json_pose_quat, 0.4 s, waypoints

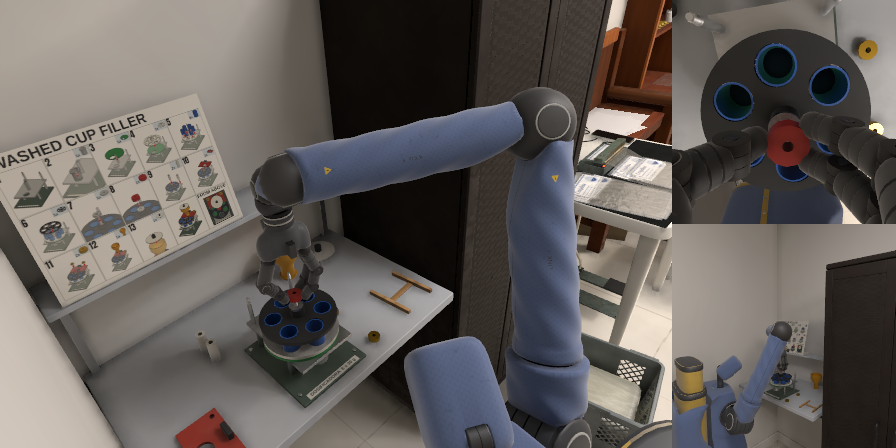R 546 -14 202, 0 0 -100, -9 -100 0, 21, tips 0 -23 176, 15 21 178, -15 22 177. Base. Camera -143 290 838, 71 -45 -54, -58 -81 -10
{"arm": {"position": [0.546, -0.014, 0.202], "rotation": [0.001, -0.999, 0.044, 0.000], "gripper": 0.021, "thumb": [0.000, -0.023, 0.176], "index": [0.015, 0.021, 0.178], "middle": [-0.015, 0.022, 0.177]}, "base": [0.000, 0.000, 0.000]}

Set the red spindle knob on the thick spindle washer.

{"arm": {"position": [0.545, -0.013, 0.200], "rotation": [-0.012, -0.999, 0.044, -0.005], "gripper": 0.006, "thumb": [0.000, -0.013, 0.172], "index": [0.015, 0.013, 0.175], "middle": [-0.015, 0.015, 0.175]}}
